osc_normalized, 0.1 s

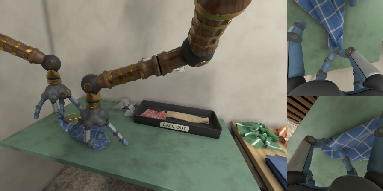R 443 142 24, 0 0 -100, 100 6 0, 39, tips 0 -30 179, 146 0 158, 0 29 179, -146 0 157. L 513 403 73, 0 0 -100, -88 -47 0, 0, tips 0 9 179, 116 0 177, 1 -11 179, -116 0 177. Base. Camera -42 -196 485, 90 22 -36, 26 -96 6

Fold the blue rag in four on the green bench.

[0.000, 0.000, 0.000, 0.000, 0.000, 0.000, 0.60, 0.000, 0.000, 0.000, 0.000, 0.000, 0.000, 0.000, 0.000, 0.000, 0.000, 0.000, 0.000, 0.000, 0.000, 0.000, 0.000, 0.000, 0.000, 1.00, 0.000, 0.000, 0.000, 0.000, 0.000, 0.000, 0.000, 0.000, 0.000, 0.000, 0.000, 0.000, 0.000, 0.000, 0.000]
